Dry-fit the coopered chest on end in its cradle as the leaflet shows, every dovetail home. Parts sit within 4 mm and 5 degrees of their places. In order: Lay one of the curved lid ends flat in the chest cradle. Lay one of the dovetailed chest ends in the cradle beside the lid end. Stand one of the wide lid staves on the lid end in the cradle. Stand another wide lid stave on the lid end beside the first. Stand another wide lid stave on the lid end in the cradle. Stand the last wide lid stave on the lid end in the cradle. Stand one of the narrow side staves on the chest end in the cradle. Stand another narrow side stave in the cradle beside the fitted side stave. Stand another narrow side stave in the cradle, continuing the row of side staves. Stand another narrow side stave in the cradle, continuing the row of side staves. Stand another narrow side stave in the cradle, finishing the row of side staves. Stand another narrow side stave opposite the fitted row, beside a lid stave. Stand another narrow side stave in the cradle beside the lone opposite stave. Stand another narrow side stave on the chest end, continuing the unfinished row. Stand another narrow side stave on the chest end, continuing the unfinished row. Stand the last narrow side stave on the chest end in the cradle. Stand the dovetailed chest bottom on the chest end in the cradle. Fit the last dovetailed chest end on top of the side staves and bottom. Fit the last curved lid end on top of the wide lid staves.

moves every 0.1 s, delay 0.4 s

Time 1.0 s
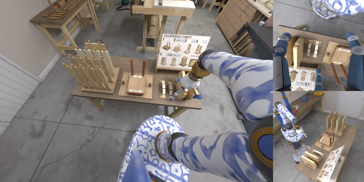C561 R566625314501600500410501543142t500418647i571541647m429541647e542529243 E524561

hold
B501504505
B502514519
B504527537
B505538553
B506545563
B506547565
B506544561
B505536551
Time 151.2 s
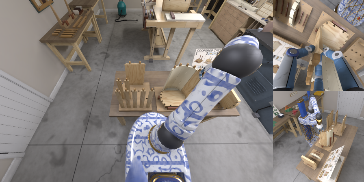C559 R624636354505600501400505502006t500482646i502505644m492506643e566546299 E500558

Rt500481501i528512503m477513504
Rt500481501i531514502
Rt500491500i516508501
Rt500498500i506503500m495502500
hold
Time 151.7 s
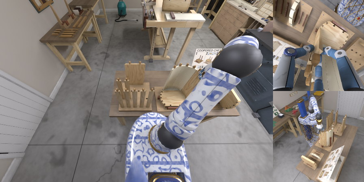C559 R624637354504600501400504502042t500468647i522513646m476515646e566546299 E500558

hold
R500499500
hold
R500499500
R500493500
R500482500
R499468500
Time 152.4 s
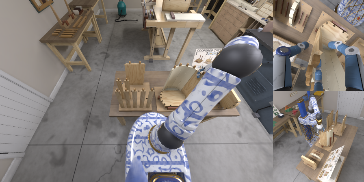C559 R624636354504600501400504502058t500463647i532518646m468518647e566546299 E500558

R497453500
R483455501500505500500
R459474501500513501500
R440492502500518501500
R434499502500520501500
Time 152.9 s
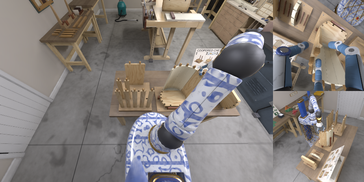C559 R623624354505600501400505502058t500463647i532518646m468518647e564544296 E500558

R434501502499521501500
R435502503499521501500
R434502503500521501500
R434502503500521502500
R434502502500520502500
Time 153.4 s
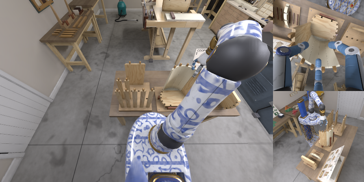C559 R595617356505600500405504532058t500463647i532518646m468518647e549536288 E500558

R435502503500520501500
R434502502500521501500
R434502502500521502500
R435502503500521502500
R435502503500521501500
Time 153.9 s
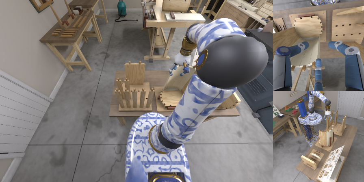C559 R560618358504600500424503565058t500463647i532518646m468518647e539533282 E500558

R434502503500521501500
R434501503500521502500
R435501503500520502500
R435503503500520501500
R437506503501521501500
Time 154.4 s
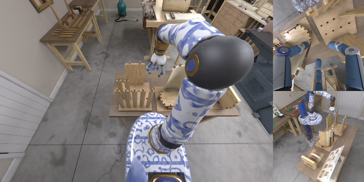C559 R525619360503600499453502588058t500463647i532518646m468518647e533533283 E500558

R440511503501520501500
R449513502501517502500e478509515
R462512502501513502500
R478508501501508501500
R492504501
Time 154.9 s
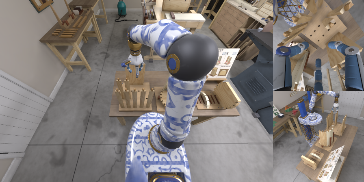C559 R492622363502600499489501599058t500463647i532518646m468518647e524536292 E500558

hold
hold
R500499500
R500505500t500505500i496498500m504498500
R500517500
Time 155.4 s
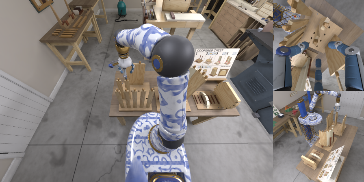C559 R481626363501600500502500600058t500463647i532518646m468518647e519539295 E500558

R501528501t500505500i496498500m504498500
R501535501499500500500t500505500i496498500m504498500
R500535500t500505500i496498500m504498500
R500532500500500501500t500505500i496498500m504498500
R500522500t500505500i496498500m504498500
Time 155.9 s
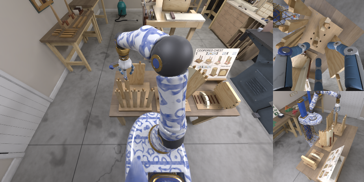C559 R481632363500600500501500600050t500468647i529517646m471517647e518540297 E500558

R501509500t500505500i496498500m504498500
Rt500505500i496498500m504497500
Rt500505500i496498500m504497500
Rt500505500i496498500m504497500
R500500500t500505500i496498500m504498500
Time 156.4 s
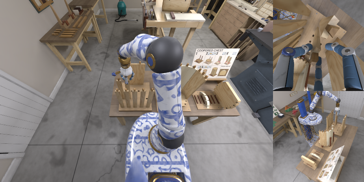C559 R481646363500600499501501600037t500475647i524514646m477514647e516543301 E500558

Rt500500499i496498500m504498500
Rt500499500i496498500m504498500
Rt500498500i496498500m504498500
Ri496497500m504498500
Ri496497500m504498500
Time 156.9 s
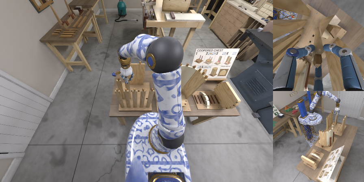C559 R481645363500600500501500600024t500481647i518511646m482510647e516543301 E500558

Ri496497500m504497500
Ri496498500m505497500
Ri496498500m505497500
Ri496497500m505497500
Ri495497500m505497500
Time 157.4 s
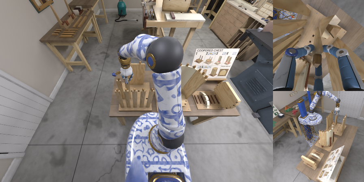C559 R481645363500600500501500600018t500479647i513507647m487508647e516543301 E500558

Ri495497500m506496500
Ri495497500m505497499
Rt500505498i495497497m506496496
Rt500512495i488493491m513492490
R500498500t500518492i481489485m519488484
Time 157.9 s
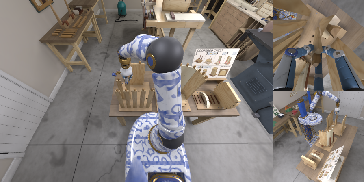C559 R481645363500600500501500600010t500478647i508505647m493505648e516543301 E500558

R500493500t500518492i481489485m520488484
R500488500i481489486
R500486500
R500484500
R500483500
R500484500
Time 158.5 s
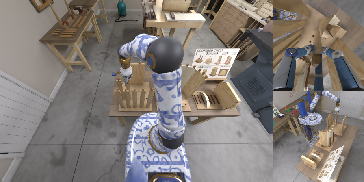C559 R481643363500600500501500600006t500480646i506503646m495504646e517542300 E500558

R500485499
R500487500
R500491500
R500496500
hold
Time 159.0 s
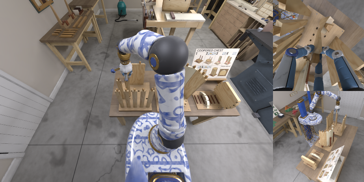C559 R481636364500600500501500600006t500480647i506503646m495504646e518540298 E500558

R500499500
hold
hold
R504499499500499500500
R509499499500498500500
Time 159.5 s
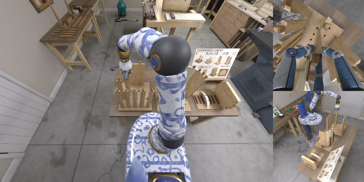C559 R481632363500600500501500600006t500480647i506503646m495504646e518540297 E500558

R516498500500495500500
R524497500500492500500
R535496500500489499500
R544494499500487499500
R552493499499484500500
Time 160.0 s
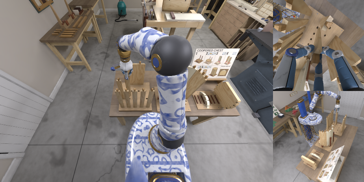C559 R483632363500600500499500600006t500480647i506503646m495504646e520539296 E500558

R557493499499482500500
R560493499500481499500
R561493499500481499500
R562493499500480499500
R563494500500480499500
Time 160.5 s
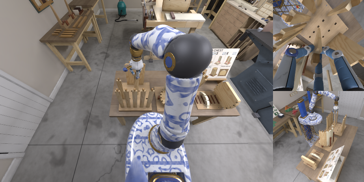C559 R505630363500600499476501597006t500480647i506503646m495504646e528535290 E500558

R562496499499481499500
R562497498499481499500
R562498497500481499500
R562498495500483499500
R561499493500484498500
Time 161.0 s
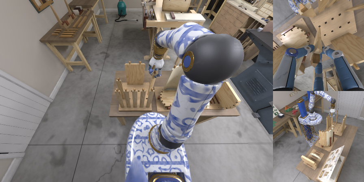C559 R541626361501600499441501581006t500480647i506503646m495504646e536534286 E500558

R561499490500485498500
R560499486500486499500
R560499484500488499500
R559500484500489499500
R557500484500490499500
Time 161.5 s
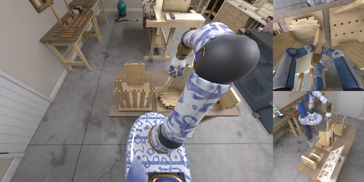C559 R573626357502600499419503559006t500480647i506503646m495504646e544535287 E500558

R553500486500491499500
R549499488500492499500
R541499491500494499500
R534500493500496499500
R525501495
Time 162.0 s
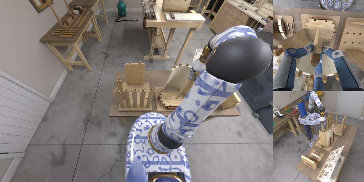C559 R604626348503600499409503542006t500480647i506503646m495504646e553537289 E500558

R518501497
R511502498
R506503499
R503503499
R502503500
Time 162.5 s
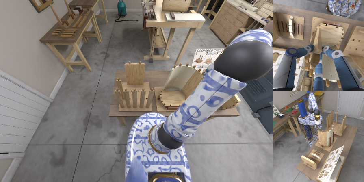C559 R620626344503600499407503536006t500480647i506503646m495504646e561540292 E500558

R501503500
hold
hold
hold
hold
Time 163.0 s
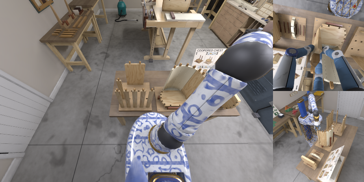C559 R622628344503600499407504536006t500480647i506503646m495504646e562541292 E500558

R499500500
R498501501
R498501502
R498501502
R498502502
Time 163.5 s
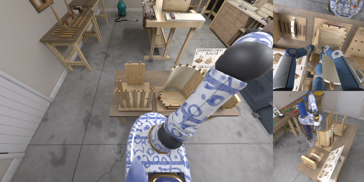C559 R622628344503600499407504536006t500480647i506503646m495504646e562541292 E500558

R498502501
R499502501
R499502500
hold
R500500500
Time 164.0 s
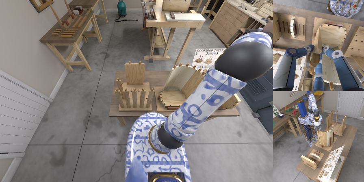C559 R621629345503600499407504536006t500480647i506503646m495504646e562541293 E500558

hold
hold
R500500500
hold
R501501501
hold
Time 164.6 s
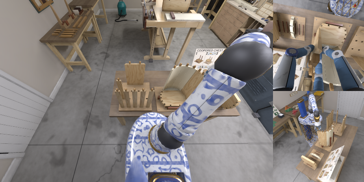C559 R621630345503600499407504536006t500480647i506503646m495504646e562541293 E500558

R500502500
R500503500
R500504500
R500504500
R500506500
R500508500
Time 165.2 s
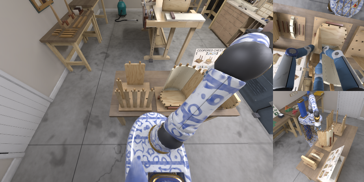C559 R621631345503600499407504536006t500480647i506503646m495504646e562542293 E500558

R500510501
R499510501
R499509501
R500508501
hold
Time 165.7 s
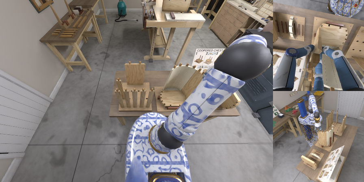C559 R622634345503600499407504536006t500480647i506503646m495504646e563542294 E500558

R500503500
hold
hold
Rt500514493i485491489m515490488
Rt500502497i501501496m499500496
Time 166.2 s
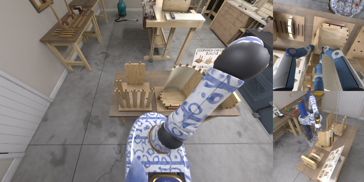C559 R621637346504600499407504536006t500480647i506503646m495504646e564543295 E500558

Rt500488500i520511501m480511501
Rt500483500i526515501m475514501
Rt500482501i524513502m473514502
Rt500491501i514508501m485508501
Rt500498500
Ri502501500
hold
R500499500
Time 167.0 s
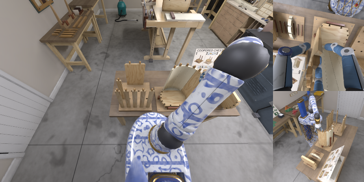C559 R621637346503600499407504536053t500463646i529517646m471517647e564543295 E500558

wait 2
R500493500
R500482500
R499467499
R498452500
R484454501500503500500
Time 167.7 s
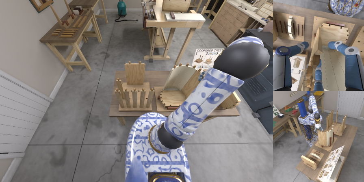C559 R621637346503600499407504536058t500463646i532519646m468519647e564543295 E500558

R460472503500508501500
R441490505499513501500
R435498506499514501500
R434501506500515501500
R434502506500515501500
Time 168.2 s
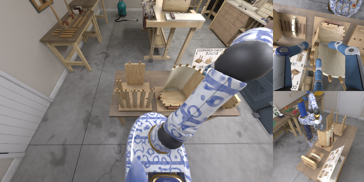C559 R617618346504600499408504539058t500463646i532519646m468519647e556538289 E500558

R434502506500515501500
R434502506500515501500
R434502505500515501500
R434502506500514501500
R434502506500514501500
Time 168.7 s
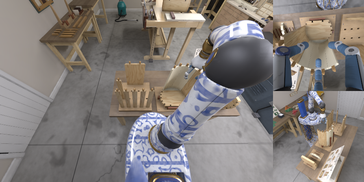C559 R583617350503600499421503562058t500463646i532519646m468519647e543533281 E500558

R434502506500515501500
R434501506500515501500
R434502506500514501500
R434502507500514502500
R435502507501515502500
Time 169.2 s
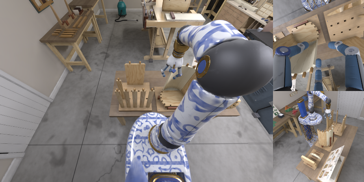C559 R548618354503600499440503580058t500463646i532519646m468519647e536532277 E500558

R435501506501515501500
R434501506500515501500
R434502506500515501500
R435503507501515501500
R436506506501514501500
